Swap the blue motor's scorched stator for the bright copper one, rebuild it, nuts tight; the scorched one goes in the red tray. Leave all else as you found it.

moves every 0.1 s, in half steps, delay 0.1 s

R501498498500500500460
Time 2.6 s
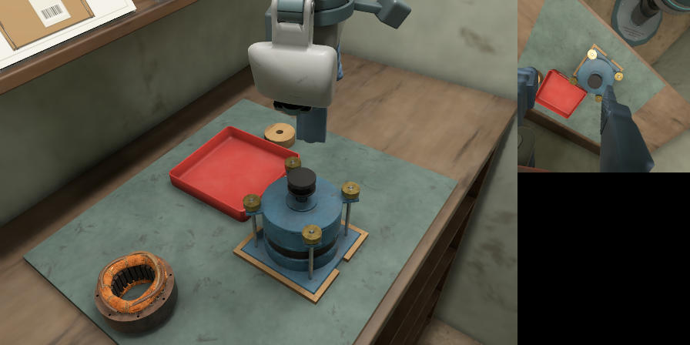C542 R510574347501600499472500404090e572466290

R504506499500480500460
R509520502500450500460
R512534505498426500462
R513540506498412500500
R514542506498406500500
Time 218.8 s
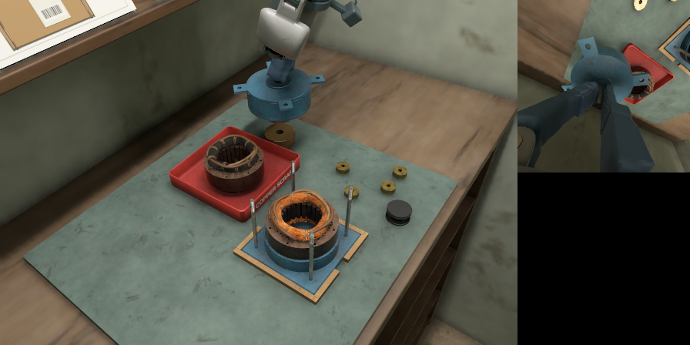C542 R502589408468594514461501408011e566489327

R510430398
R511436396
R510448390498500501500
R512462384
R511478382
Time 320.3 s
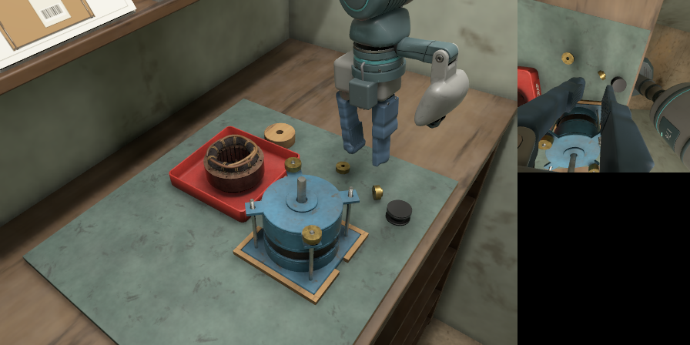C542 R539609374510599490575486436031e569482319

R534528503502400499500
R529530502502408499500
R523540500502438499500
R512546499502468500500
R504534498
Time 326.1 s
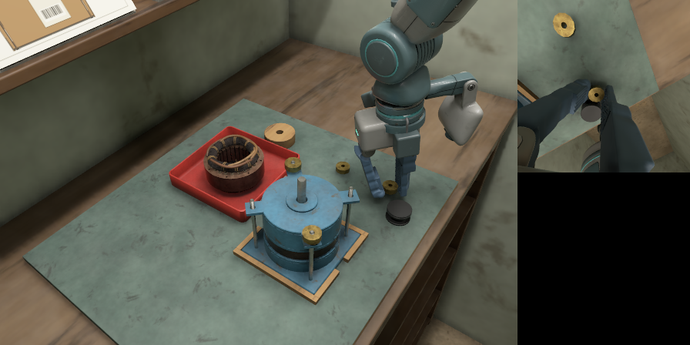C542 R548624375514599501599486508023e568486324

R491390487500462500500
R486388484500458500500
R473406467500456498500
R456434446501454498500
R440472430498456499500
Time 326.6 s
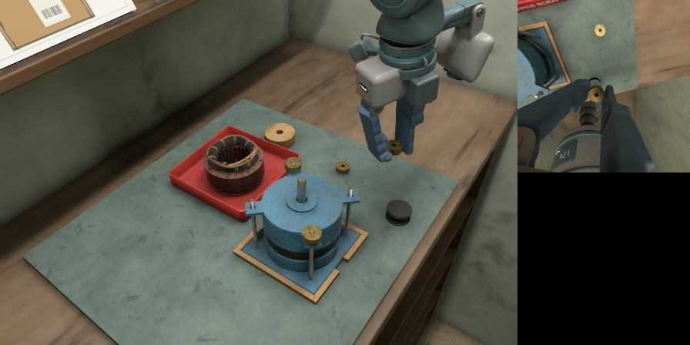C542 R544599370513599506590486541023e574473308

R433498424498460499500
R443514432499468502500
R457512450499476502500
R480506471499486502500
hold
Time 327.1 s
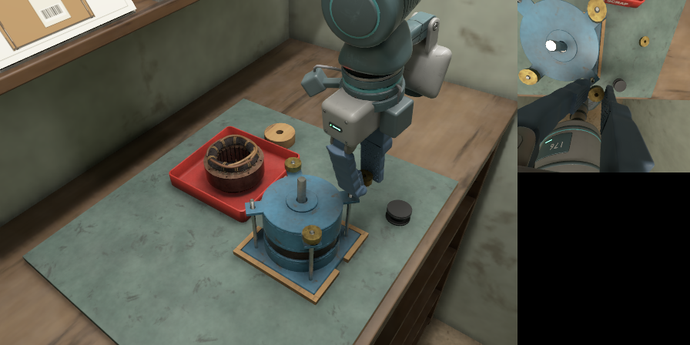C542 R530600355511599509574486566023e570470299

hold
hold
hold
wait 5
R491500508
R481502515
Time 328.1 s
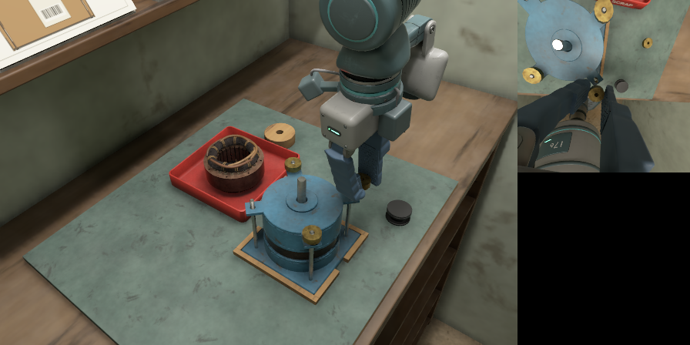C542 R530600354511599509573486567023e569470298

R484506512
R495508503
R503506497
R504506496
R503504497
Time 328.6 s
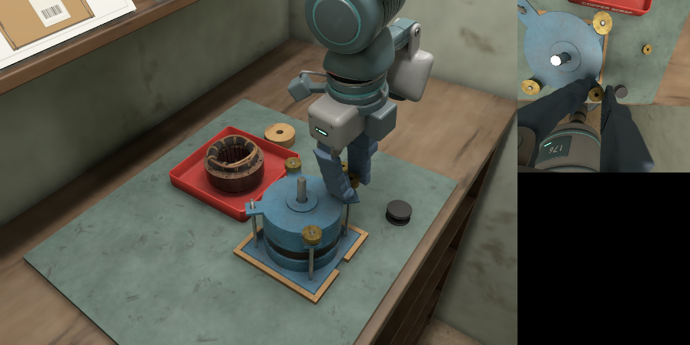C542 R527602357511599509573486567023e567472301

hold
hold
hold
R500504500
R500510500
R500510500
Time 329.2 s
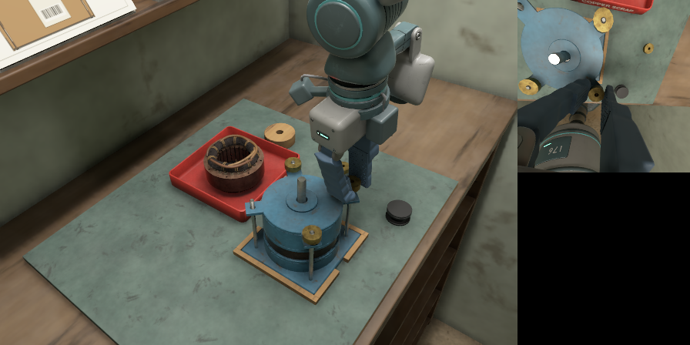C542 R527603356511599509573486567023e566472301

R501506499501504501500
R503502497501524501500
R504500496501550501500
R506500492500582500500
R505500489499606502500
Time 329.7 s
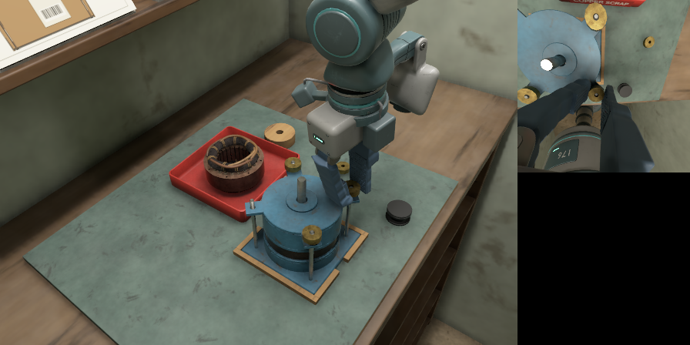C542 R527605356512599508583486554023e565473303

R504500486499620502500
R501500488500624502500
R498500488500624500500
R497500488500624500500
R495500489499624503500
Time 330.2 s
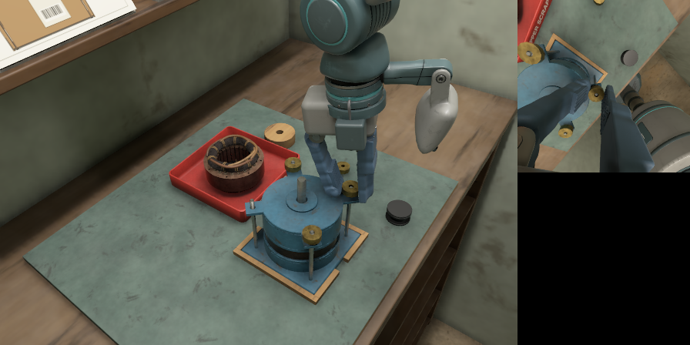C542 R528605353513599495590486459023e565475306

R492500493498624501500
R491500495499624502500
R490500497500624500500
R490500499500624500500
R490500503498624502500
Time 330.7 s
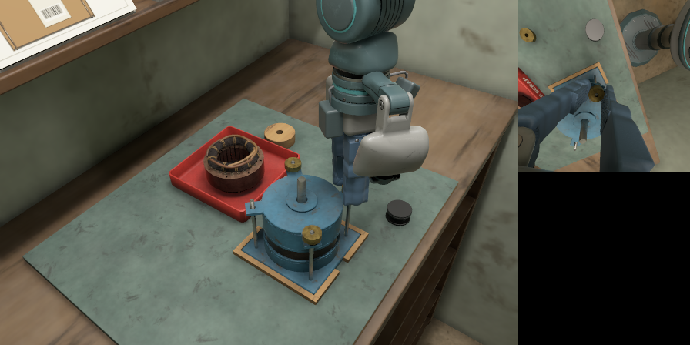C542 R525605351501599487507487401023e567475307

R491498505498624502500
R492498507499624503500
R495498510498624501500
R497498511499622501500
R500498512498622503500
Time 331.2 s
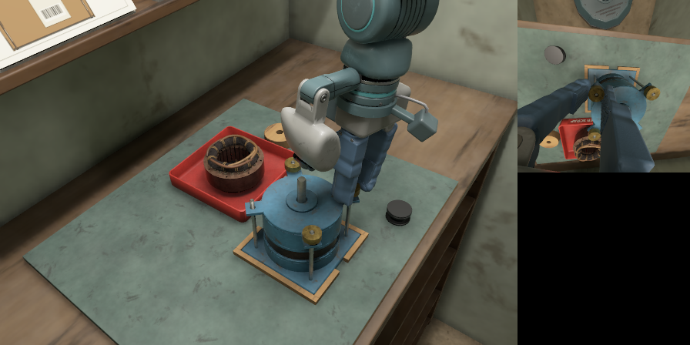C542 R522605352489599493417487447023e570473305

R502498513499622504500
R504498513499620504500
R507498512500616504500
R507498510501612504500
R509498509501612502500
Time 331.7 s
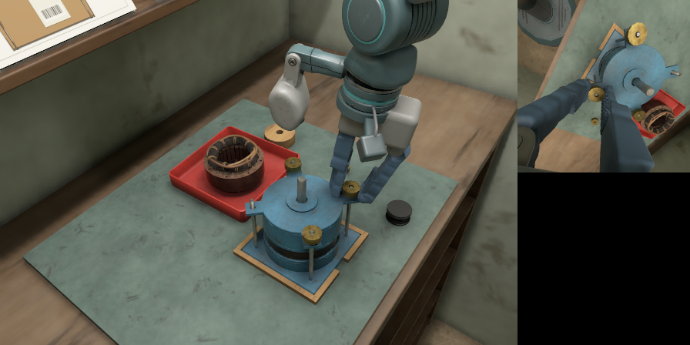C542 R522605355488599506412487545023e570471302

R511498507501612502500
R512498505502610501500
R512498502501612503500
R513498500501616503500
R512498499502600502500
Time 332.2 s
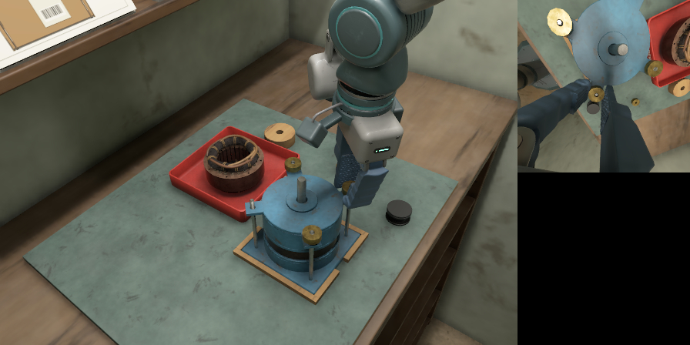C542 R524605357499599513488487598023e568471301

R506498499502556500500
R502498499
hold
hold
R500498500503500501510
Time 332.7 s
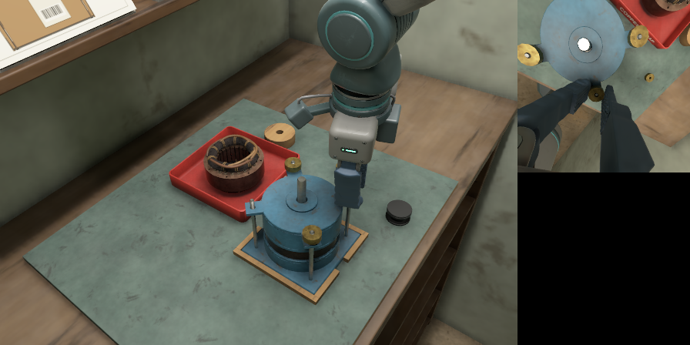C542 R526605357505599513533487594023e567472301

R500498500503500501508
hold
hold
R501496497500486500500
R498496501500456500500
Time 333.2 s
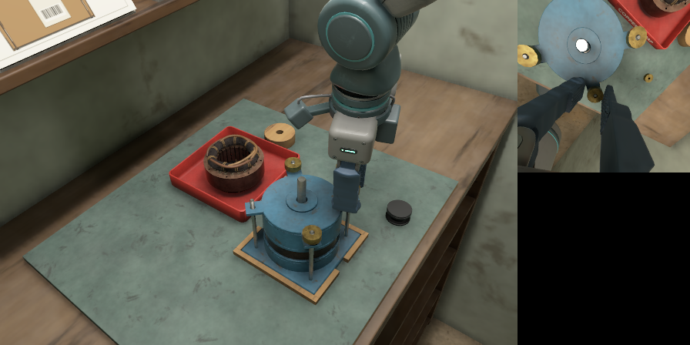C542 R525605358504599514532486594031e567472301

R494496502500426500500
R492496500502402500500
R488496497502392500500
R489496493502390498500
R488498490501390498500
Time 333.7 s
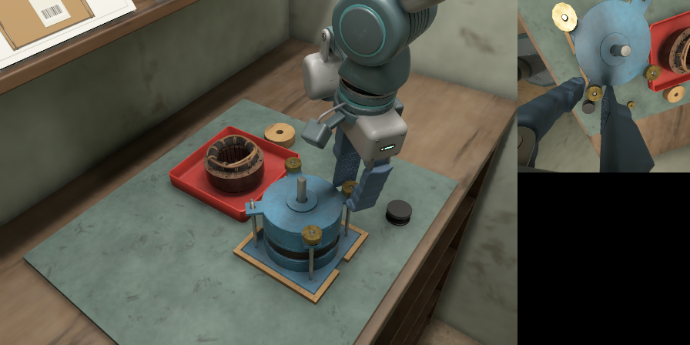C542 R523605358494599513461486591031e569471301

R491498488500390500500
R493498486500390500500
R497496484500386500500
R497498481500382500500
R501498481500380500500
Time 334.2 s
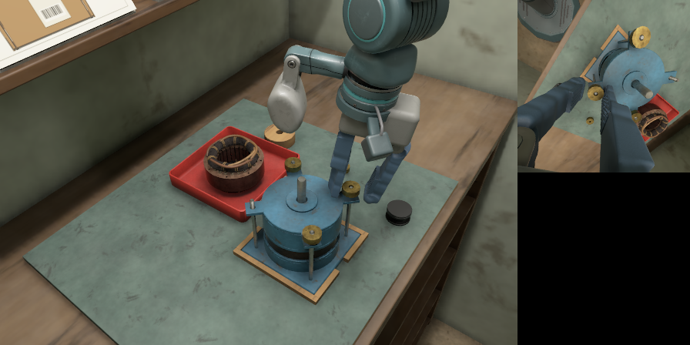C542 R521605355486599503403486518031e570471303

R504498482500378500500
R508496483500378500500
R510498484500380500500
R513500487501380498500
R515498490501380499500
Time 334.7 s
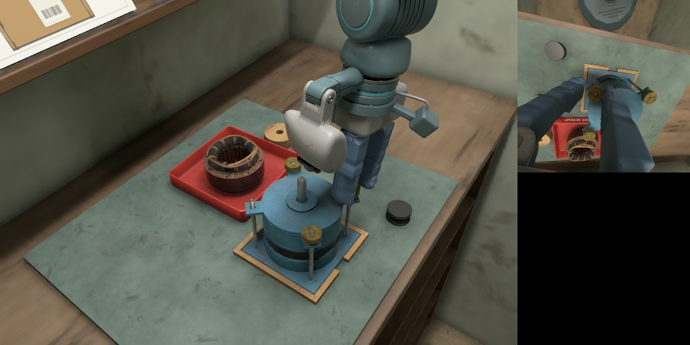C542 R522605351491599489437486424031e569473306

R517496493502378499500
R517498495500380500500
R516498499500380500500
R516498503500380498500
R515498504502380499500
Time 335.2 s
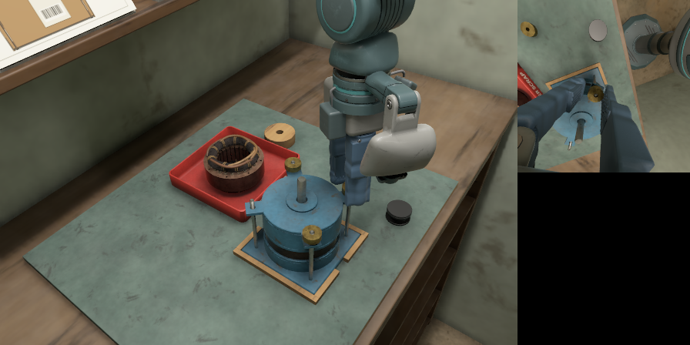C542 R526605351504599487536486408031e567475307

R513498506503380499500
R512496510501380498500
R507496512502380499500
R505498513502380499500
R501498512502380499500
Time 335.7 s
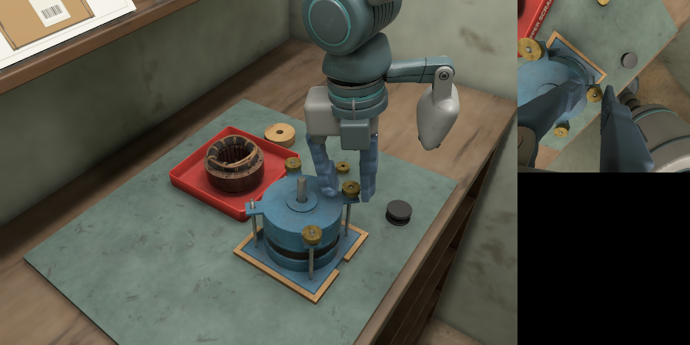C542 R528605354513599498598486486031e565475305

R497498512502380500500
R492498511502386500500
R494498504501422498500
hold
R501496498500494500500
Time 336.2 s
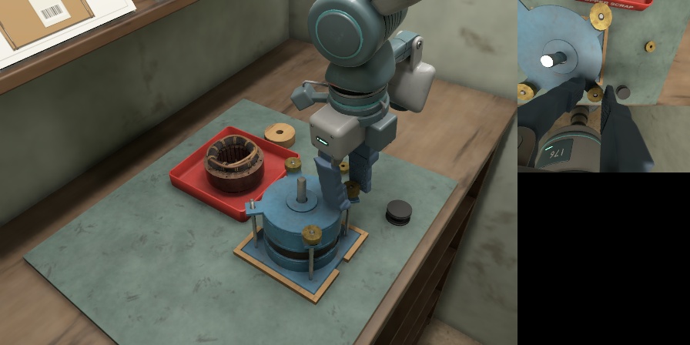C542 R527605356511599509574486566031e566473303

hold
hold
R500498497
hold
hold
hold
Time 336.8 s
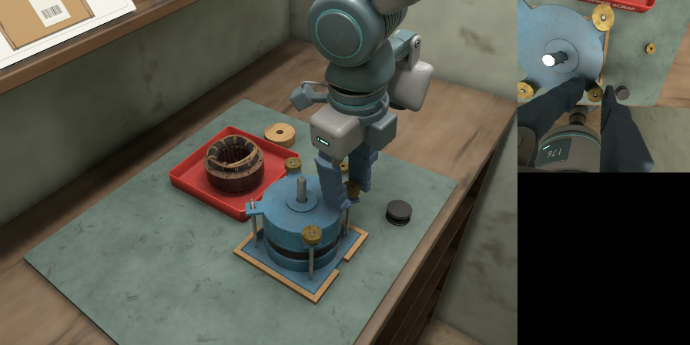C542 R527605357510599509574486566031e566473303

R500498497
hold
hold
R503498497501500501469
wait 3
R501496499500502500500
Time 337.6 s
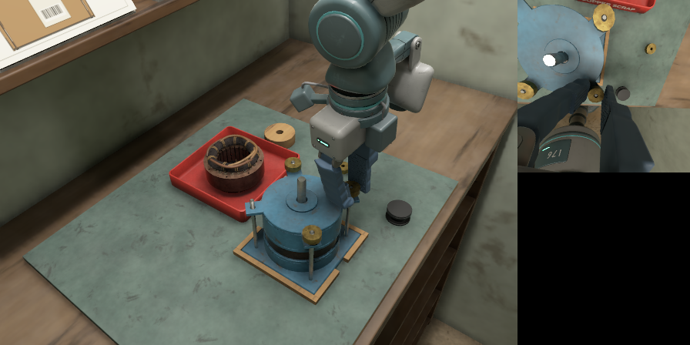C542 R527605356510599510574486566024e566473302

R503496497500522500500
R505496494500546500500
R506496489500578500500
R506496487500604500500
R503496484500618500500
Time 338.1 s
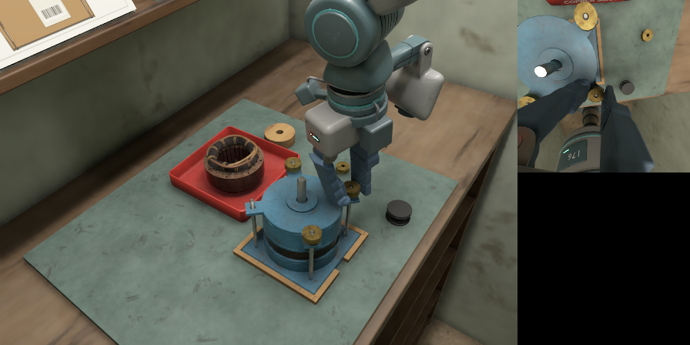C542 R528605356512599506590486542023e565474303

R502496484500622502500
R498496484498622502500
R495496485498622500500
R492496486498622501500
R490496490500622500500
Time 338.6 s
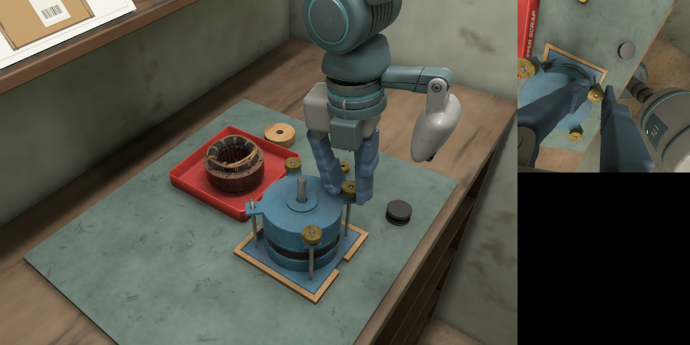C542 R527605352511599492581487442023e565475306

R488496492499622501500
R487496495499622502500
R486496498498622501500
R486496501498622502500
R488496504498622502500
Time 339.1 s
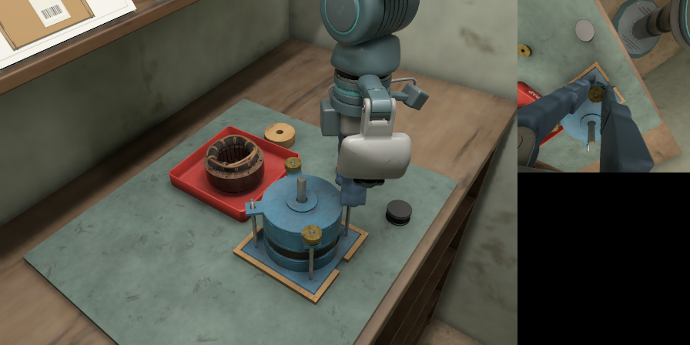C542 R524605351498599487488487402023e567475307

R489496506499622503500
R492496510499622503500
R493496513499622504500
R496496514499622504500
R499496515499620504500
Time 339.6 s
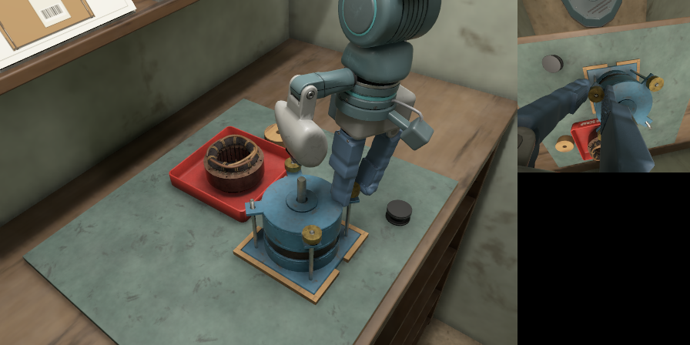C542 R521606353488599495408487464023e570473305

R502496512499616504500
R505496512500614504500
R507496511502612501500
R509496509501610502500
R511496507502610503500
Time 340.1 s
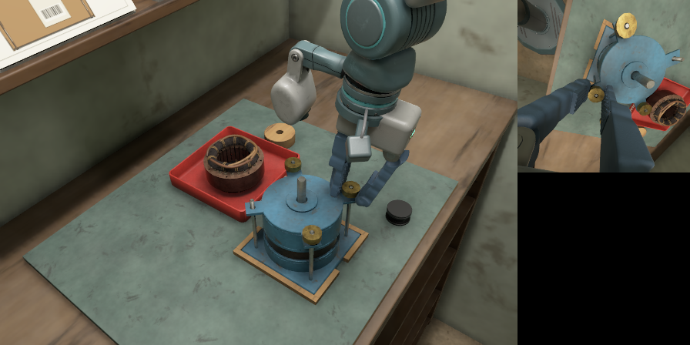C542 R522606356490599508421487560023e570471302

R513496506502612501500
R514496504502612501500
R515496501502616501500
R514496498502602500500
R508496497502562500500
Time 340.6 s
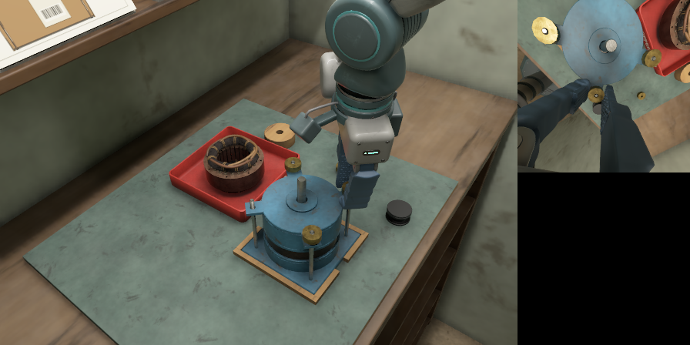C542 R525606357501599513507487599023e567472301

hold
hold
hold
R502496499502498499510
R502496499502498499507
hold
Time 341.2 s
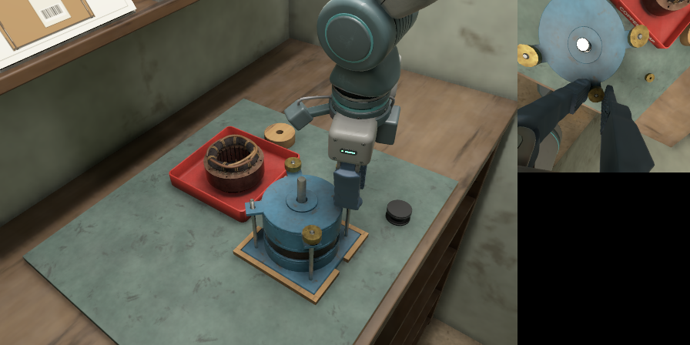C542 R526606357505599513533486593023e567472302

hold
R501498496500488500500
R497496499500460500500
R494496500500430500500
R490496500502404500500
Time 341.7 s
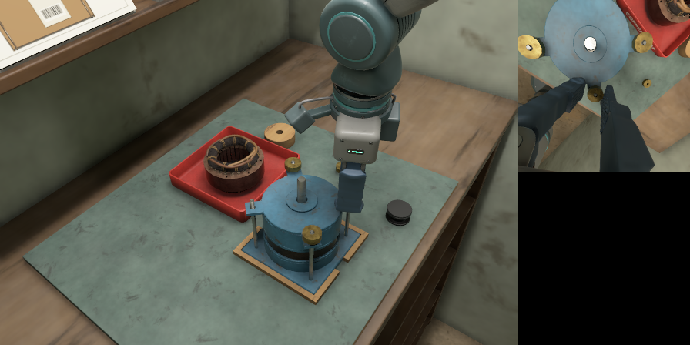C542 R525605358502599514516486598031e567472301

R488496497502392500500
R487496493502388500500
R488496490500390500500
R490498488500390500500
R493498487500390500500
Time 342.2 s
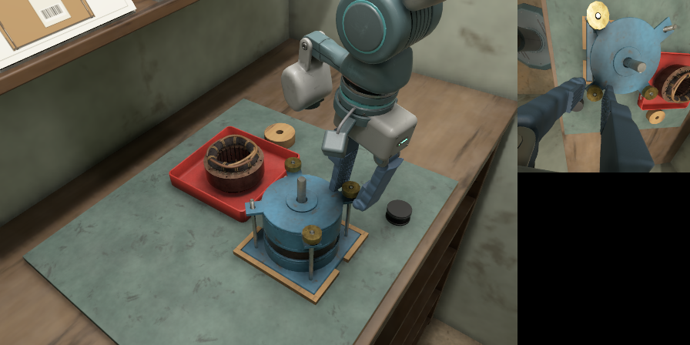C542 R522605357490599510431486571031e569471301

R497498484500386500500
R497498483500382500500
R501498483500380500500
R504498481502380500500
R508498483502380500500
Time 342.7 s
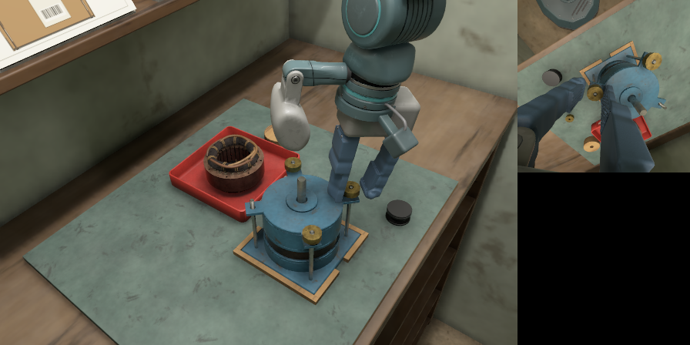C542 R521605353486599497403486478031e570472304

R509498484501380498500
R513498486499378497500
R514498488500378500500
R517496493500380500500
R519498494502380499500
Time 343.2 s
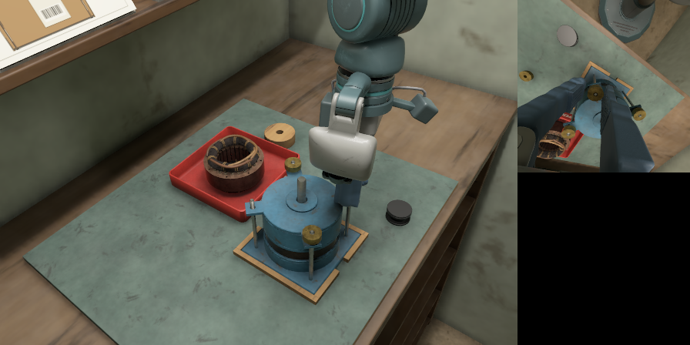C542 R523605350495599487472486405031e568474306

R518498499502380498500
R516498500500380498500
R513498505500380498500
R514498509501380498500
R511496511503380500500
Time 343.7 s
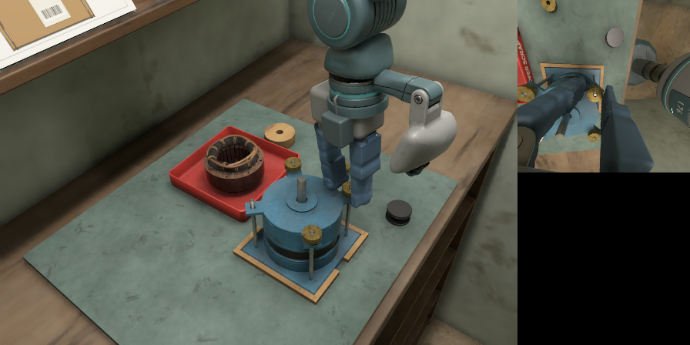C542 R527605351510599490569486429031e566475306

R507496512502380499500
R504496512502380499500
R501498512502380499500
R497498512500380500500
R494498511500384500500
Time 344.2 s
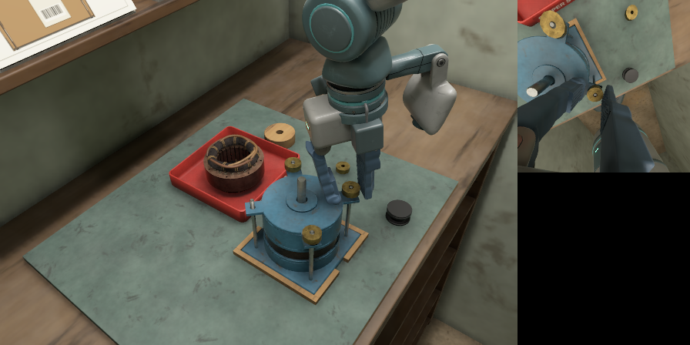C542 R528605355513599504596486525031e565474304

R493498506503418499500
R497498501503462499500
hold
hold
R501498499500502500469
hold
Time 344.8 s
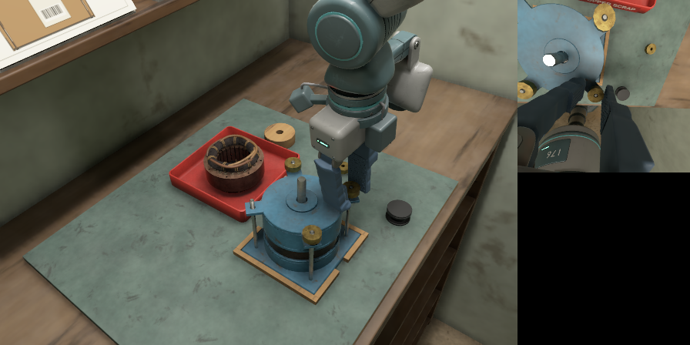C542 R527605357510599510573486567031e565473302

hold
hold
R503496497
hold
R503496497501502501500
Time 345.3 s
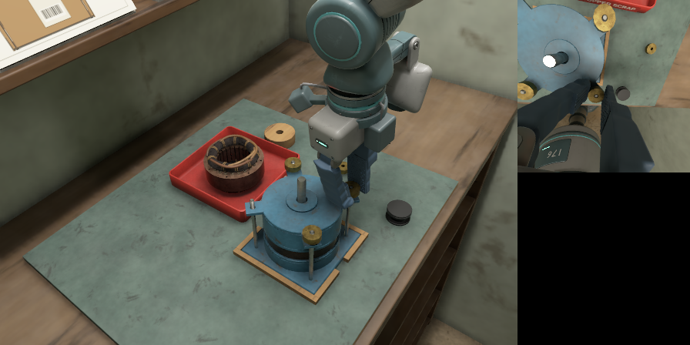C542 R527606356511599509573486566023e565473303

R504496496501520501500
R505496494500544500500
R506496489499576502500
R507496486499602502500
R505496485500616500500
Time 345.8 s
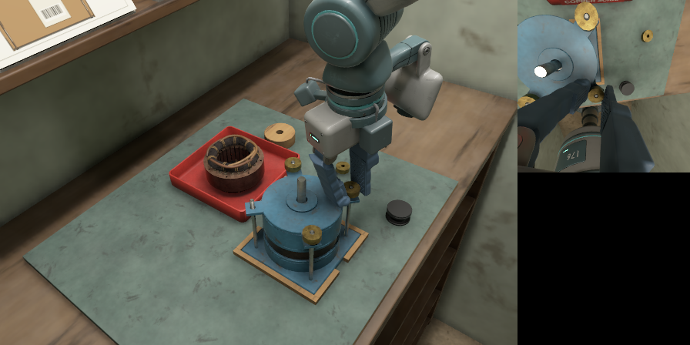C542 R528606356512599506589486543023e565474303

R502496482498620500500
R499496482498622500500
R495496485498622500500
R492496486498622501500
R489496488498622501500
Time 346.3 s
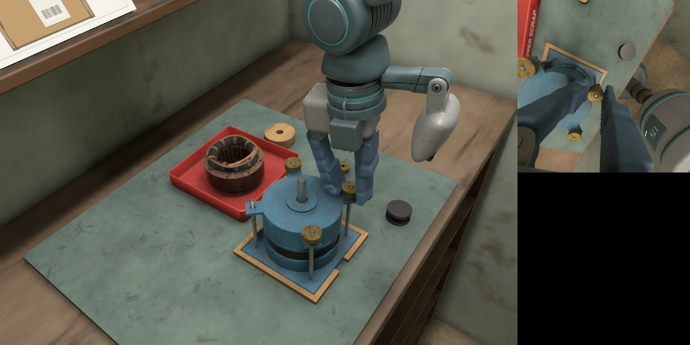C542 R527606352511599492582487444023e565475306

R488496492499622501500
R487496495499622502500
R486496498497622501500
R486496501498622502500
R486496504498620502500
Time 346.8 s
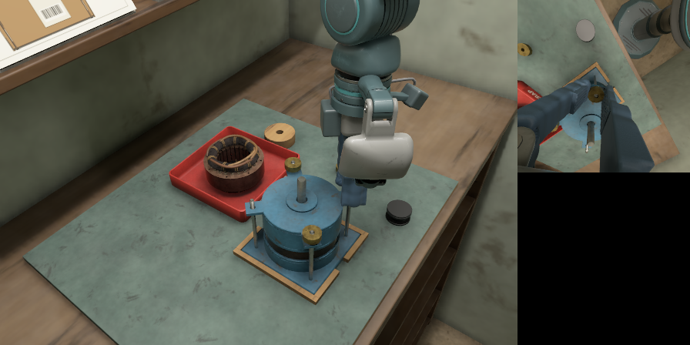C542 R524606351499599487489487401023e567475307

R487496506499620503500
R490496511499622503500
R493496512500622503500
R495496514499622504500
R498496514500622504500
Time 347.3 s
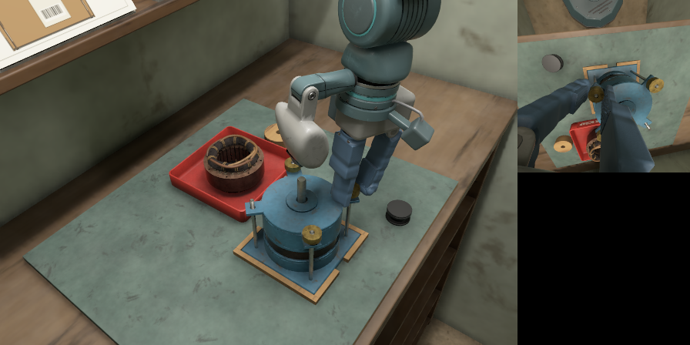C542 R521606352488599495408487462023e569473305

R502496514499618504500
R505496514500612504500
R507496513501610504500
R510496511503610501500
R512496509501610502500
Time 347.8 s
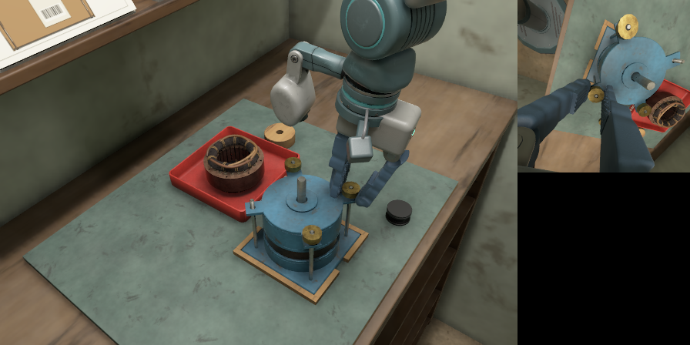C542 R522606356489599507420487559023e570471302

R513496506501610501500
R514496504502612501500
R515496501502616501500
R514496498502606500500
R510496497502566500500
